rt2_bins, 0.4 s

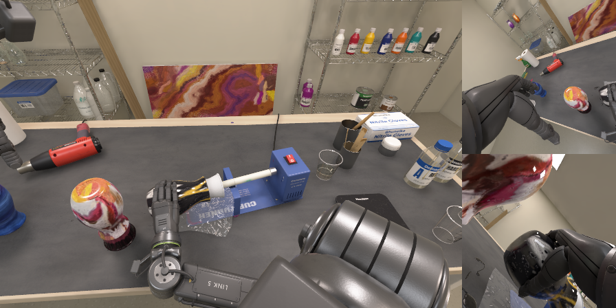R 485 -224 95, 59 -61 -53, 50 -23 83, 81, tips 13 -10 103, 17 96 99, 3 95 103, -10 94 100, -24 88 85. L 458 -37 436, 0 0 -100, -100 0 0, 81, tips 13 10 103, 18 -89 104, 3 -90 105, -11 -90 102, -24 -88 86. Camera 109 -63 607, 49 -56 -67, -75 -66 0

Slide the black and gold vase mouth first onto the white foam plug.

0 119 111 128 128 128 128 10 128 128 128 128 128 128 128 128 128 128 126 129 128 128 128 128 128 128 128 128 128 0 128 128 128 128 128 128 128 128 128 128 128 128 128 128 128
